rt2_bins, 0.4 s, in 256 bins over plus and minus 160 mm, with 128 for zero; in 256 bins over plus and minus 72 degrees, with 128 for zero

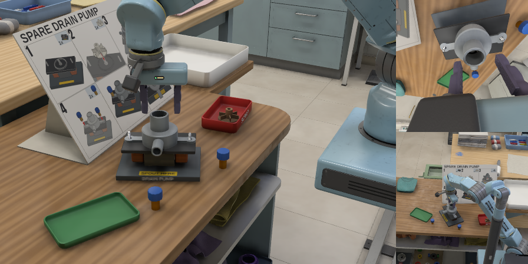R 478 414 139, 1 -1 -100, -86 -50 -1, 52. Camera -48 1151 547, 43 -78 -46, -87 -49 1

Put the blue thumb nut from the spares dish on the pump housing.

0 97 171 124 128 129 191 72
